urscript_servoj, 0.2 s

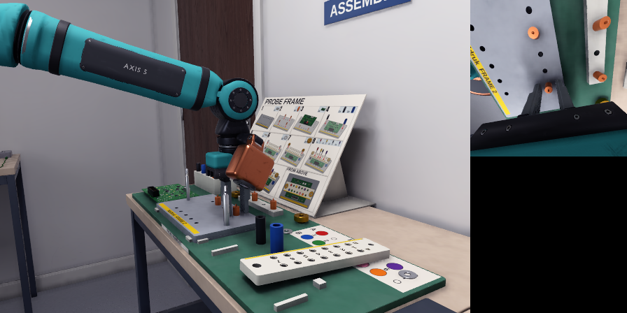R joints 12 -7 115 0 72 82, 558 -103 39, 0 0 -100, 100 -6 0, 28. Camera 178 -729 265, 51 84 -16, 85 -52 -3
servoj([0.2040, -0.1278, 2.0039, 0.0002, 1.2653, 1.4304])
rq_move(189)

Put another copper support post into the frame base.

servoj([0.2031, -0.1320, 1.9913, 0.0002, 1.2818, 1.4313])
